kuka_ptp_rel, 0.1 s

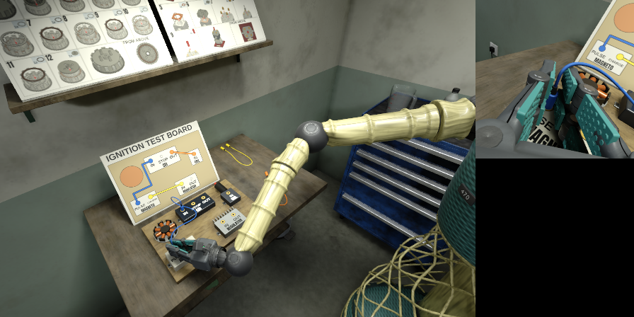R joints 81 5 67 67 5 74 114, 1024 96 79, 96 -22 -18, -22 -98 -1, 11. Torso joints 734. Camera 734 532 803, 12 -79 -61, -99 -12 -3

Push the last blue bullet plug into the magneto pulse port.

PTP_REL {A1 0.20, A2 0.06, A3 0.10, A4 0.13, A5 0.15, A6 0.02, A7 -0.17}
GRIP(0.0)
